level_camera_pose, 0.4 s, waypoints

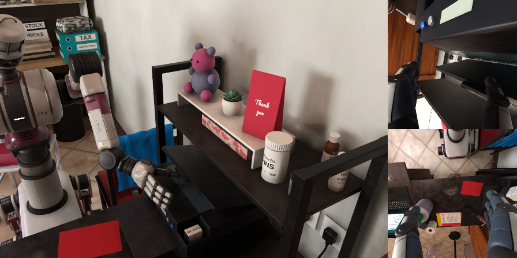R -605 343 788, 0 100 0, 88 0 48, 126, tips 0 -75 145, 23 74 147, 0 74 147, -23 74 147. L -61 666 784, 91 28 -31, 29 11 95, 126, tips 0 76 145, 23 -74 147, 0 -74 147, -23 -74 147. Camera 892, 0 50 87, 100 0 0
R349586447500600500588500548126t500500500i500500500m500500500r500500500 L485667446591528469529511595126t500500500i500500500m500500500r500500500

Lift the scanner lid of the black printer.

L490653449591528469530510595126
